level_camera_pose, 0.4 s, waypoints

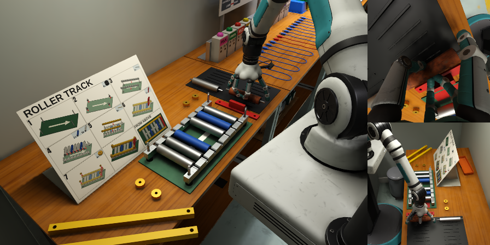R 252 624 960, 0 100 0, -61 -1 -79, 24, tips 0 -22 144, 89 -29 145, 7 18 144, -7 18 144, -90 -29 145. Base. Camera 662, -1 63 78, 100 1 0
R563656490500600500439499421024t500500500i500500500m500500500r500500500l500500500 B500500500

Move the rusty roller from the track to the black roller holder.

R563661490500600500439500421010t500530479m490476484r510476484
